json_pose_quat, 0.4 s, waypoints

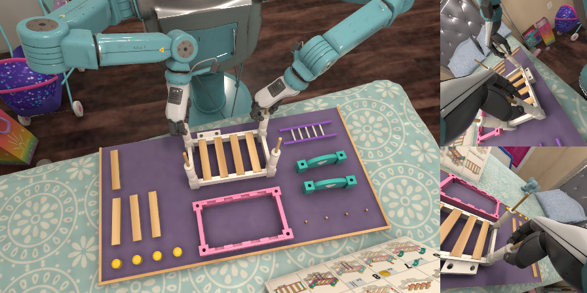R 476 -114 164, 0 0 -100, 89 -45 0, 17, tips 15 31 124, 24 63 126, 7 63 125. L 482 120 163, 0 1 -100, -21 98 1, 17, tips 16 -31 124, 24 -62 125, 7 -64 125. Base. Camera 916 -66 876, -45 5 -89, 18 98 -3
{"right": {"position": [0.476, -0.114, 0.164], "rotation": [0.002, -0.852, -0.524, -0.001], "gripper": 0.017, "thumb": [0.015, 0.031, 0.124], "index": [0.024, 0.063, 0.126], "middle": [0.007, 0.063, 0.125]}, "left": {"position": [0.482, 0.120, 0.163], "rotation": [0.002, -0.104, 0.995, 0.005], "gripper": 0.017, "thumb": [0.016, -0.031, 0.124], "index": [0.024, -0.062, 0.125], "middle": [0.007, -0.064, 0.125]}, "base": [0.000, 0.000, 0.000]}

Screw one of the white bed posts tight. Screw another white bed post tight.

{"right": {"position": [0.478, -0.114, 0.164], "rotation": [0.002, -0.990, -0.138, -0.001], "gripper": 0.003, "thumb": [0.017, 0.040, 0.121], "index": [0.023, 0.058, 0.124], "middle": [0.006, 0.060, 0.124]}, "left": {"position": [0.483, 0.120, 0.163], "rotation": [0.003, 0.305, 0.952, 0.002], "gripper": 0.002, "thumb": [0.015, -0.040, 0.121], "index": [0.023, -0.057, 0.124], "middle": [0.006, -0.060, 0.124]}}
